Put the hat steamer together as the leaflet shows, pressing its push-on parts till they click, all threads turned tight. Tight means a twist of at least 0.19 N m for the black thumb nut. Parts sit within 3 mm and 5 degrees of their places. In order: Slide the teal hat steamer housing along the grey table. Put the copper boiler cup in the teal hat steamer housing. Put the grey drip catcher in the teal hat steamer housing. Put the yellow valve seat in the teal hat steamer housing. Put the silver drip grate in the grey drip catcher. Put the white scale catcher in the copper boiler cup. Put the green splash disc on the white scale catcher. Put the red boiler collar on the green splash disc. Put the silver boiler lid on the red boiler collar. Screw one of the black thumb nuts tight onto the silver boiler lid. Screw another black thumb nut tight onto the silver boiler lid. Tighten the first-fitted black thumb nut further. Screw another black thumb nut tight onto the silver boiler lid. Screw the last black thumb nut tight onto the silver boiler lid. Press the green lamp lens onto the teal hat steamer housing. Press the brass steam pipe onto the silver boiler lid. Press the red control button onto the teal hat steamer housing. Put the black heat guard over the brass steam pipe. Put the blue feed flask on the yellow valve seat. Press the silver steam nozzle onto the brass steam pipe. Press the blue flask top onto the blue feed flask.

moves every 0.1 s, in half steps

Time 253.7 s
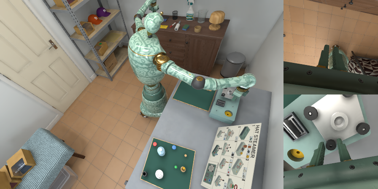C555 R631745380500600500574500568031e559689387 L500713681500600501585501447011e453687635

R498498499500500500490
hold
hold
hold
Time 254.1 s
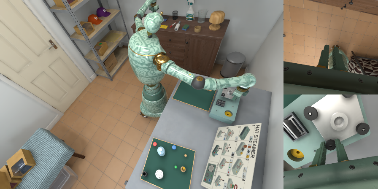C555 R631745380500600500574500568024e559689387 L500713681500600501585501447011e453687635

R498500499500526500500
R498500499500570500500
R498500499500600500500
R498500499500608500500
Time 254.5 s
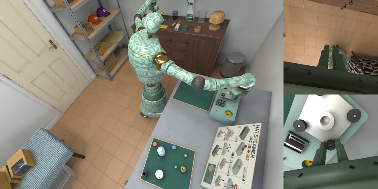C555 R631745380500600500598500519024e559690386 L500713681500600501585501447011e453687635

R498500499500608500500
R498500499500610500500
R498500499502610501500
R498500499501610503500
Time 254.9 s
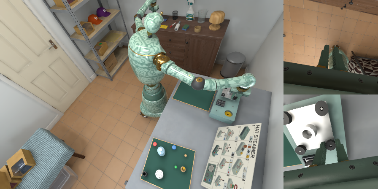C555 R631745380500600501580500441024e558691386 L500713681500600501585501447011e453687635

R498500499499610502500
R498500499500608500500
R498500499500608500500
R498500499499610502500
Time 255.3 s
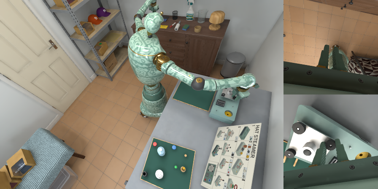C555 R631745380500600500511500401024e559692387 L500713681500600501585501447011e453687635

R498500499499610502500
R498500499500610500500
R498500499500608500500
R498500499500608500500
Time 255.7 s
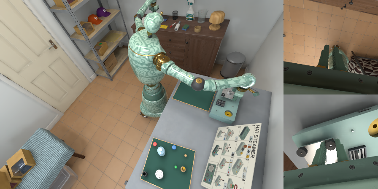C555 R631745380500600500434500425024e559693387 L500713681500600501585501447011e453687635

R498500499500610500500
R498500499501610503500
R498500499502608501500
R498500499500608500500
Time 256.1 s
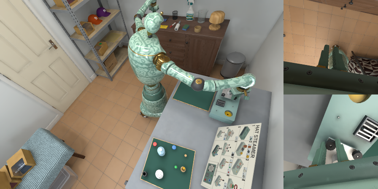C555 R631745380500600501400500498024e559694387 L500713681500600501585501447011e453687635

R498500499499610502500
R498500499499610502500
R498500499500608500500
R498500499502610501500
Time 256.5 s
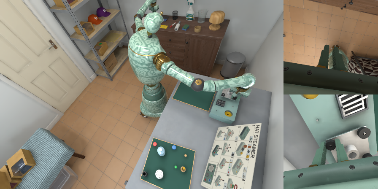C555 R631745380500600500431500572023e559695387 L500713681500600501585501447011e453687635

R498500499502610501500
R498500499499610502500
R498500499499608502500
R498500499500610500500
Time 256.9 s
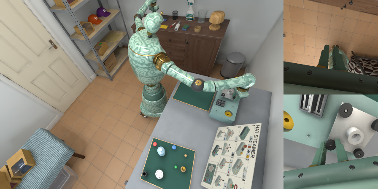C555 R631745380500600500506500600023e559697388 L500713681500600501585501447011e453687635

R498500499500584500500
R498500499502540501500
hold
R498500499500502500500
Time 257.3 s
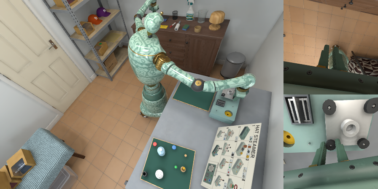C555 R631745380500600501534500594023e559698388 L500713681500600501585501447011e453687635

hold
hold
R498500499500498500507
hold
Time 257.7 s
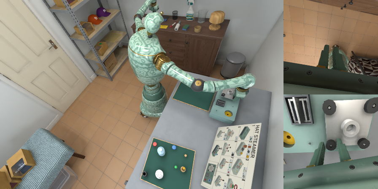C555 R630745380500600500535500594030e559698388 L500713681500600501585501447011e453687635

hold
hold
R500500500500474500500
R500500500500430500500
R500498500500402500500
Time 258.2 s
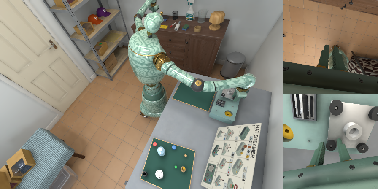C555 R630745380500600500511500599030e559697388 L500713681500600501585501447011e453687635

R500498500501392498500
R500498500501390498500
R500498500500390500500
R498500499498390499500
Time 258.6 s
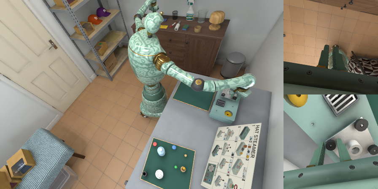C555 R631745380500600501434499575030e559696388 L500713681500600501585501447011e453687635

R500500500501390498500
R498498499500392500500
R500498500500392500500
R500498500501390498500
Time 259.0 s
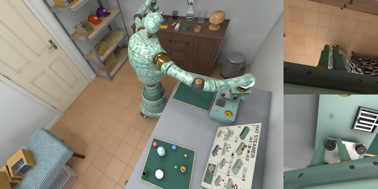C555 R631745380499600500400499502030e559694387 L500713681500600501585501447011e453687635

R500498500501390498500
R498500499498390499500
R500500500498392499500
R500500500500390500500
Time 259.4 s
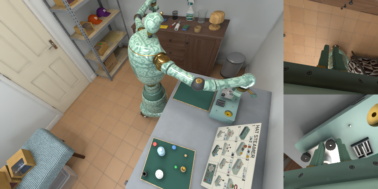C555 R631745380500600500431500428030e559693387 L500713681500600501585501447011e453687635

R500498500501392498500
R500498500501392498500
R498498499500390500500
R498498499500390500500
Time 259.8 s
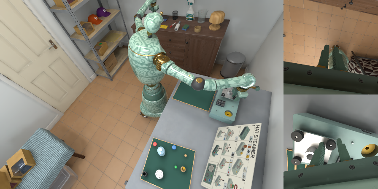C555 R631745380500600500507500400030e559692387 L500713681500600501585501447011e453687635

R500500500500392500500
R500500500500392500500
R498500499500390500500
R498498499501390498500
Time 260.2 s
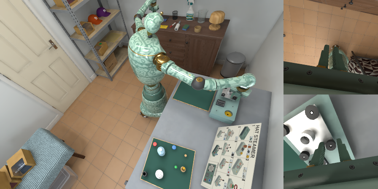C555 R631745380500600500578500438030e559691387 L500713681500600501585501447011e453687635

R501498498501390498500
R501498498500390500500
R500500500500390500500
R500500500500392500500
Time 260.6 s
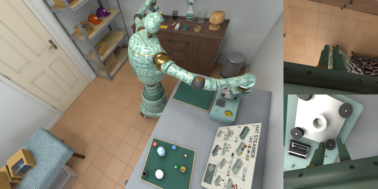C555 R631745380500600500599500516030e559690387 L500713681500600501585501447011e453687635

R498498499500392500500
R498498499500416500500
R500500500500458500500
R500500500
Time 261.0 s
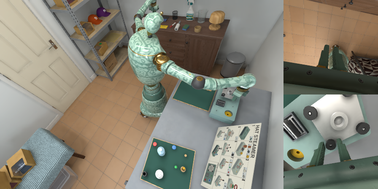C555 R631745380500600500573500568030e559689387 L500713681500600501585501447011e453687635

hold
R498498499500500500491
hold
hold
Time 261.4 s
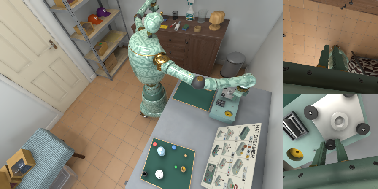C555 R631745380500600500573500569024e559689387 L500713681500600501585501447011e453687635

hold
R500500500500526500500
R500500500500570500497
R500500500500600500500
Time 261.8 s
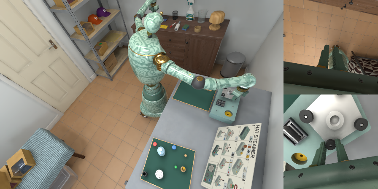C555 R631745380500600500587500549024e559689387 L500713681500600501585501447011e453687635

R500500500500608500500
R500500500500608500500
R500500500500608500500
R500500500500610500500
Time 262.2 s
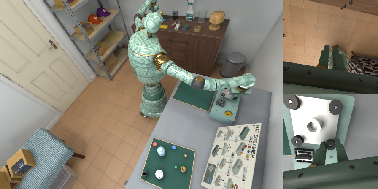C555 R631745380500600500595500470024e559690387 L500713681500600501585501447011e453687635

R500500500500610500500
R500500500502610501500
R500500500502608501500
R500500500499610502500
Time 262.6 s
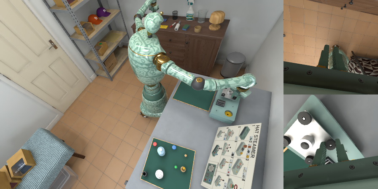C555 R631745380500600501542501409024e559691387 L500713681500600501585501447011e453687635

R500500500499610502500
R500500500500608500500
R500500500500608500500
R501500498500610500500
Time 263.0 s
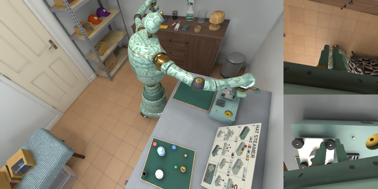C555 R631745380500600500462500408024e559692387 L500713681500600501585501447011e453687635

R501500498500610500500
R501500498500610500500
R501500498500610500500
R501500498500608500500
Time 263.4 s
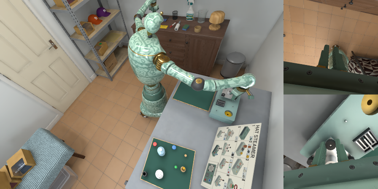C555 R631745380500600500406500466024e559694387 L500713681500600501585501447011e453687635

R501500498500610500500
R501500498499610502500
R501500498499610502500
R498500499500608500500
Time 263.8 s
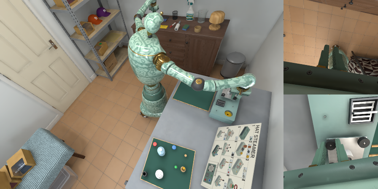C555 R631745380500600500412500547024e559695388 L500713681500600501585501447011e453687635

R498500499500608500500
R498500499500610500500
R498500499500608500500
R500500500500608500500
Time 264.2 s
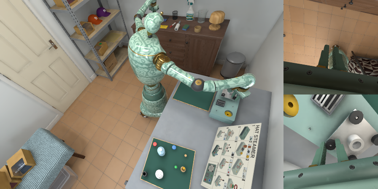C555 R631745380500600500474500597024e559696387 L500713681500600501585501447011e453687635

R500500500502610501500
R498500499502586501500
R498500499500540500500
hold
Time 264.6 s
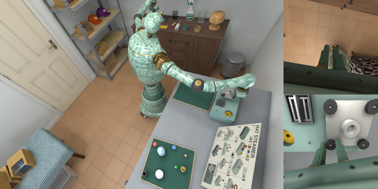C555 R631745380500600500533500594024e559698388 L500713681500600501585501447011e453687635

hold
R498500499500500500507
hold
R500500500
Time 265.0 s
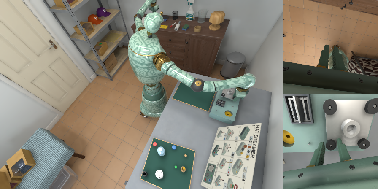C555 R631745380500600500533500594031e559698388 L500713681500600501585501447011e453687635

R500500500
R500500500500492500500
R500498500500454500500
R500498500500412500500
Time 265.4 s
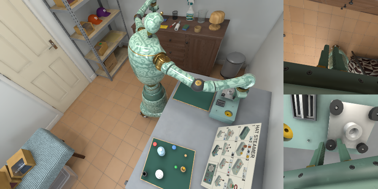C555 R631745380500600500510500600031e559697388 L500713681500600501585501447011e453687635

R498498499500394500500
R498500499500392500500
R500498500500392500500
R500498500501390498500
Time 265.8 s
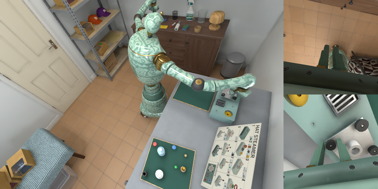C555 R631745380500600500433499575031e559696388 L500713681500600501585501447011e453687635

R500500500501390498500
R498500499498390499500
R498498499498390499500
R500498500500392500500
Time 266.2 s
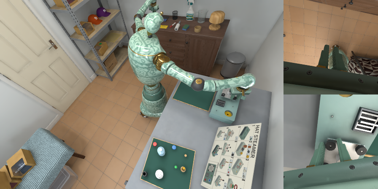C555 R631745380500600500400500501031e559694387 L500713681500600501585501447011e453687635

R500498500500392500500
R500500500501390498500
R500500500501390498500
R499500497500392500500
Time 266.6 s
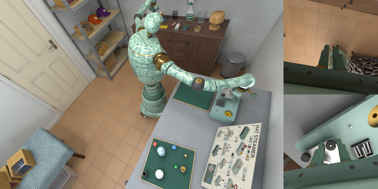C555 R631745380500600500432500427031e559693387 L500713681500600501585501447011e453687635

R498498499500392500500
R500498500500390500500
R500500500500390500500
R500498500501392498500
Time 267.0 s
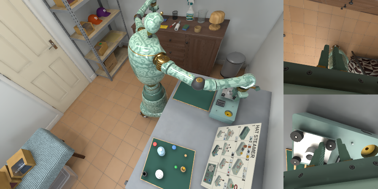C555 R631745380500600500508500400031e559692387 L500713681500600501585501447011e453687635

R500498500501392498500
R498500499500392500500
R498500499500390500500
R500498500500390500500
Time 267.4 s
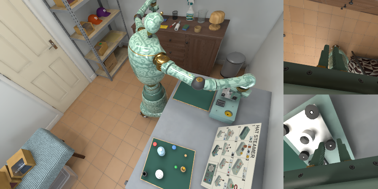C555 R631745380500600500579500438031e559691387 L500713681500600501585501447011e453687635

R500498500501390498500
R500500500501392498500
R498500499500392500500
R498498499500390500500
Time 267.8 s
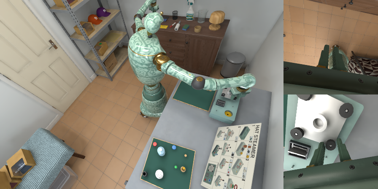C555 R631745380500600500599500516031e559690387 L500713681500600501585501447011e453687635

R500498500500390500500
R500500500500398500500
R500500500500438500500
R498500499500478500500
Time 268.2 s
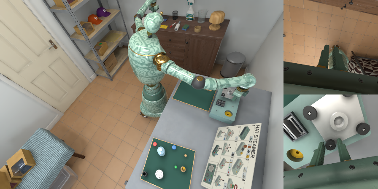C555 R631745380500600500573500569031e559689387 L500713681500600501585501447011e453687635

hold
R498498499500502500491
R500498500500502500500
hold
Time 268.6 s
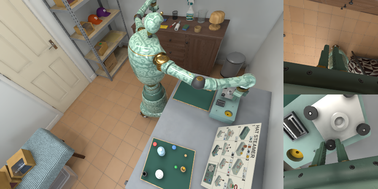C555 R631745380500600500573500569024e559689387 L500713681500600501585501447011e453687635

hold
R501500498500508500500
R501500498500546500496
R501500498500586500500
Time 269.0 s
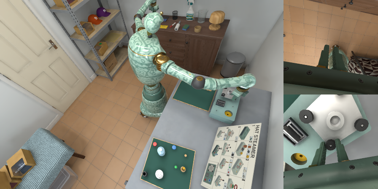C555 R631745380500600501587500550024e559689387 L500713681500600501585501447011e453687635

R500500500500606500500
R500500500500610500500
R500500500500610500500
R500500500499610502500
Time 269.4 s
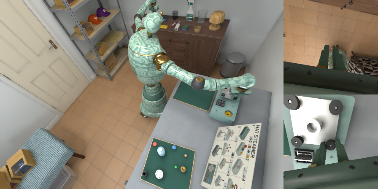C555 R631745380500600500595500470024e559690387 L500713681500600501585501447011e453687635

R500500500499610502500
R500500500500608500500
R500500500500608500500
R500500500500610500500
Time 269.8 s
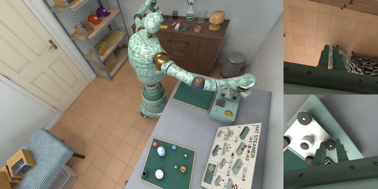C555 R631745380500600500543500410024e559691387 L500713681500600501585501447011e453687635

R500500500500610500500
R500500500500610500500
R500500500500608500500
R500500500502610501500
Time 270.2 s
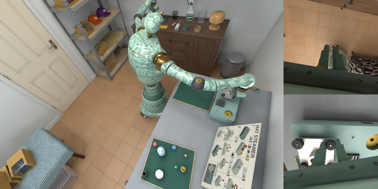C555 R631745380500600500462500407024e559692387 L500713681500600501585501447011e453687635

R500500500502610501500
R500500500500610500500
R500500500500608500500
R500500500500608500500
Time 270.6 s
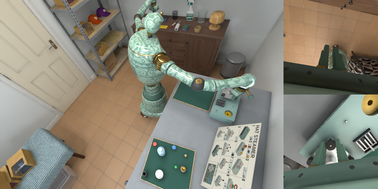C555 R631745380500600500406500466024e559693387 L500713681500600501585501447011e453687635

R500500500500608500500
R500500500499608502500
R500500500501610503500
R500500500502610501500
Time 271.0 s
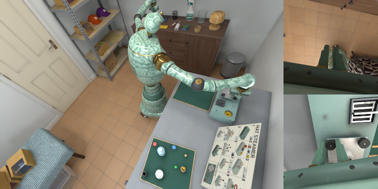C555 R631745380500600500411500546024e559695387 L500713681500600501585501447011e453687635

R501500498500608500500
R501500498500608500500
R500500500500610500500
R500500500500610500500
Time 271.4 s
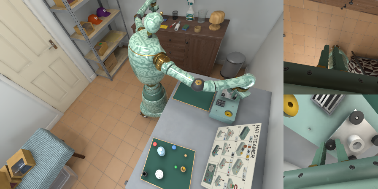C555 R631745380500600500474500597024e559696388 L500713681500600501585501447011e453687635

R500500500500608500500
R500500500500602500500
R500500500502564501500
R500500500500522500500
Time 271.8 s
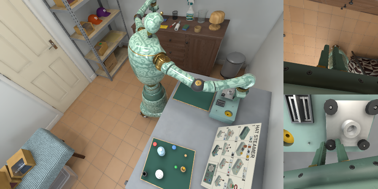C555 R631745380500600500532500595024e559698388 L500713681500600501585501447011e453687635

hold
hold
R501500498500500500510
R501500498500500500506
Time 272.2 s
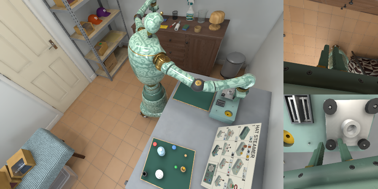C555 R631746380500600500533500594034e559698388 L500713681500600501585501447011e453687635

hold
hold
R497498501500492500500
R498498499500456500500
